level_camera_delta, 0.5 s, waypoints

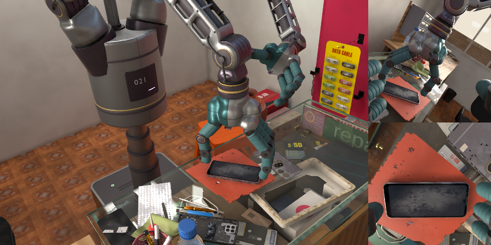R 98 654 817, 2 100 0, 94 -1 -34, 154, tips 0 -94 232, 37 88 234, 0 88 234, -37 89 234. L 223 494 1050, -53 0 -85, -73 -51 46, 157, tips 0 94 232, 37 -91 234, 0 -91 234, -37 -91 234. Camera 1659, -5 52 85, 100 9 0

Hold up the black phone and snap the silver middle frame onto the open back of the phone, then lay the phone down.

R500421501500500500498t500502500i500501500m500500500r500500500 L500499501500500500499t500500500i500499500m500500500r500499500
